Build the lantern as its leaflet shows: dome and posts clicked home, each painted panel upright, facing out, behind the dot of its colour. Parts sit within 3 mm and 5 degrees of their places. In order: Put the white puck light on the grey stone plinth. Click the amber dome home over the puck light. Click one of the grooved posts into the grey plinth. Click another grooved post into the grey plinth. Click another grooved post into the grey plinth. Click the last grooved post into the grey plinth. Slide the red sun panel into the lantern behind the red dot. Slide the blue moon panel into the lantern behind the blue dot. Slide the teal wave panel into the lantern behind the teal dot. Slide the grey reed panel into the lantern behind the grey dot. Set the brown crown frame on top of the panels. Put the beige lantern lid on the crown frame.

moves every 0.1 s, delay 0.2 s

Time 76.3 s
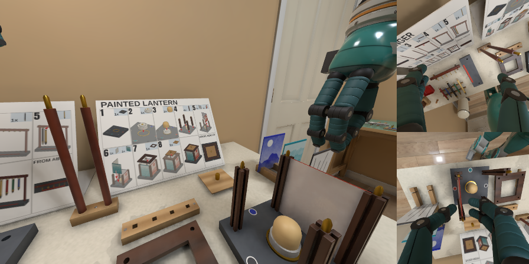C517 R553515299489599496408488463022t500480645i512519646m488519646e618468257 L401479312500600500600500493126t500575645i512426647m488426647e370447250

hold
R500500500 B500499501
B499497505
B498493510
B497488515
B497484520
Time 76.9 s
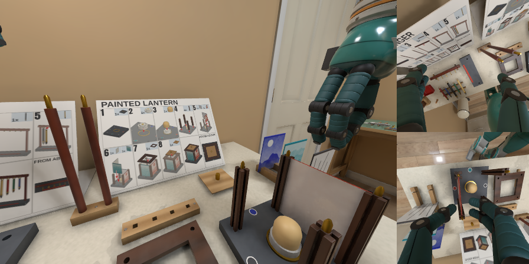C517 R553515299489599496408488463022t500480645i512519647m488519646e618468256 L401479312500600500600500493126t500575645i512426647m488426647e370447250

B496481525
B495478529
B494475533
B494472537
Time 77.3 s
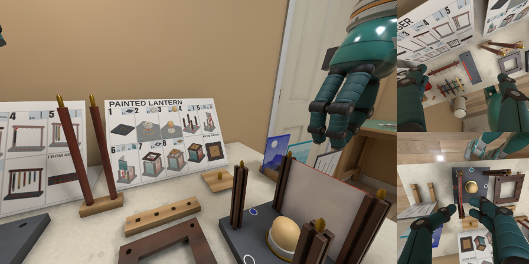C517 R553515299489599496408488463022t500480645i512519647m488519646e619468258 L401479312500600500600500493126t500575645i512426647m488426647e370447248

B493469541
B493467544
B493465547
B493463549
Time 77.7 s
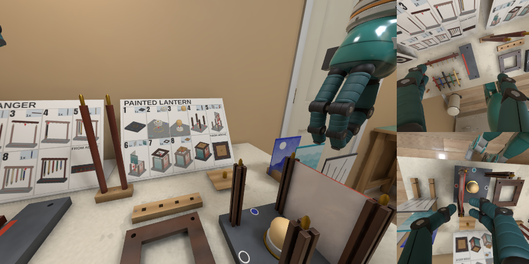C517 R553515299489599496408488463022t500480645i512519647m488519646e618468257 L401479312500600500600500493126t500575645i512426647m488426647e370447250

B492462550
B492461552
B492460553
B492460553
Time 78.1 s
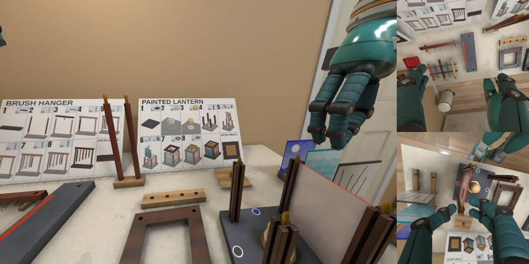C517 R553515299489599496408488463022t500480645i512519647m488519646e618468257 L401479312500600500600500493126t500575645i512426647m488426647e370447250

B492461551
B492462550
B492463549
B493464547
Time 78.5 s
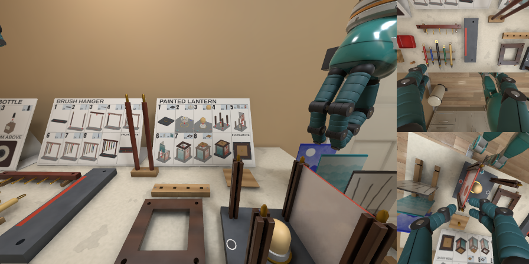C517 R553515299489599496408488463022t500480645i512519647m488519646e618468257 L401479312500600500600500493126t500575645i512426647m488426647e370447250

B493466545
B493468543
B494471539
B494474535
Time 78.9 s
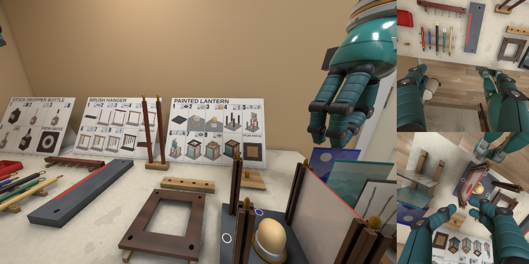C517 R553515299489599496408488463022t500480645i512519647m488519646e619468258 L401479312500600500600500493126t500575645i512426647m488426647e370447247

B495477531
B495480526
R500500500 B496483521
B497487517
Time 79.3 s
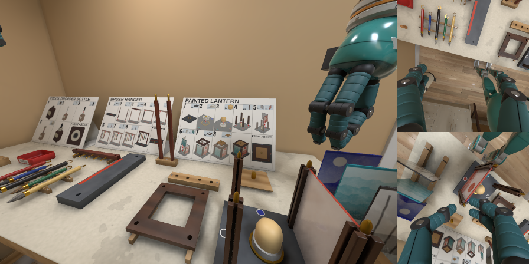C517 R553515299489599496408488463022t500480645i512519647m488519646e618468257 L401479312500600500600500493126t500575645i512426647m488426647e370447250

B498491512
B499496506
hold
hold
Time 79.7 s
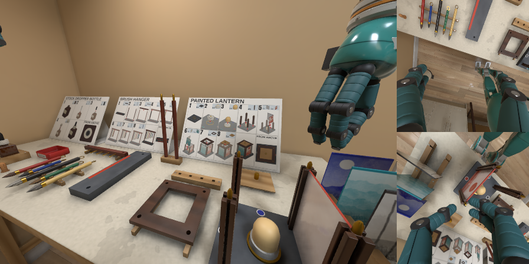C517 R553515298489599496408488463022t500480645i512519647m488519646e618468257 L401479312500600500600500493126t500575645i512426647m488426647e369447250

hold
hold
hold
R505501502500507499500
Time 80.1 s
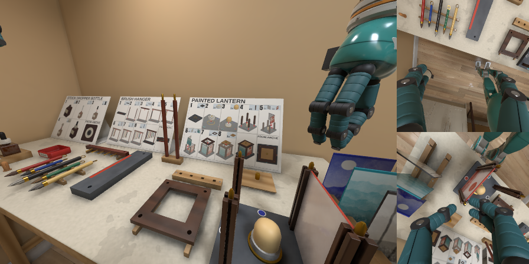C517 R553515298489599496408488463022t500480645i512519647m488519646e618468257 L401479312500600500600500493126t500575645i512426647m488426647e370447250

R510502505499516498500
R515503508499524498500
R519503510499528498500
R520503510499530497500
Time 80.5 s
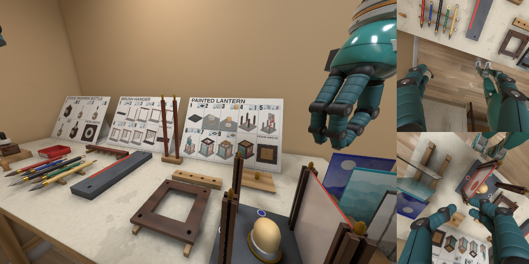C517 R555516300490599497403489478022t500480645i512519647m488519646e619468255 L401479312500600500600500493126t500575645i512426647m488426647e370447250

R520503510499531497500
R519503510499530498500
R519504510499530498500
R520504510500530498500
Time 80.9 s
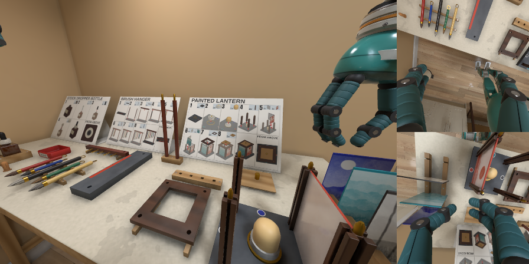C517 R565517305492600500404493528022t500480645i512519647m488519646e621467252 L401479312500600500600500493126t500575645i512426647m488426647e370447250

R520503510500530498500e504495494
R520503510500530498500
R519503510500531498500
R519504510501531498500
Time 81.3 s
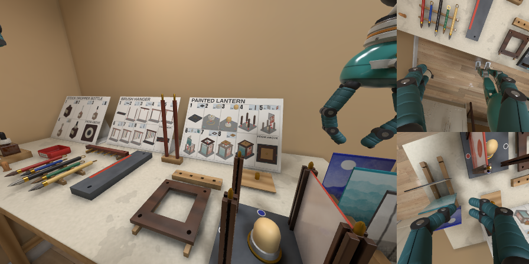C517 R573519309495600501422495563022t500480645i512519647m488519646e623466250 L401479312500600500600500493126t500575645i512426647m488426647e370447250

R520503510501530499500
R520503509501530499500
R520503510502531499500
R519504510502530499500
